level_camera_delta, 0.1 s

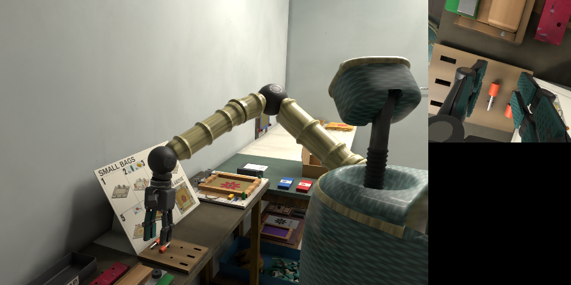R -175 529 906, -8 98 -18, -90 1 43, 45. Camera 595, 0 25 97, 100 1 0

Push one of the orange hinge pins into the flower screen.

R500507500500500500483
